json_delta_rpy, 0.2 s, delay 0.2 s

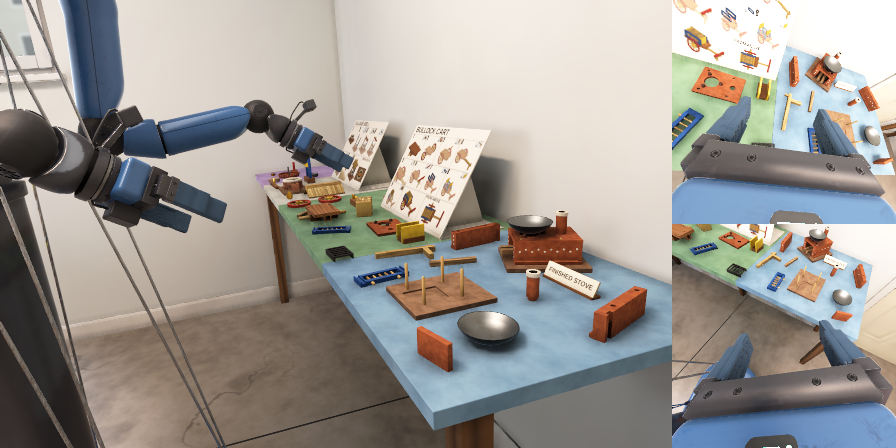R 305 -111 231, 64 51 -57, 73 -62 27, 94. L 509 338 226, 82 8 -56, 23 -95 20, 89. Base. Camera 529 -719 376, -4 96 -27, 100 2 -9

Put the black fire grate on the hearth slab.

{"right": {"position": {"x": 1.2, "y": -5.7, "z": -2.0}, "rotation": {"roll": -7.5, "pitch": 6.1, "yaw": 13.3}}, "left": {"position": {"x": -3.6, "y": -8.0, "z": -21.5}, "rotation": {"roll": 0.7, "pitch": 11.1, "yaw": -11.5}, "grip": 0.71}}
